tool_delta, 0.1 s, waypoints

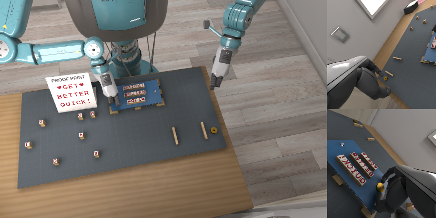R -159 846 446, -1 100 0, 34 0 -94, 17, tips 15 25 106, 20 70 108, 6 44 67. L 209 691 444, 0 100 0, 21 0 98, 22, tips 15 -21 124, 15 -73 125, 6 -43 74. Base. Camera 876, 4 90 43, 100 -5 0

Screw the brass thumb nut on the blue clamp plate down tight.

R500500500500500500492t502505500i497494499m500500507 L500500500500500500499t500500500i499501500m500500500 B500500500
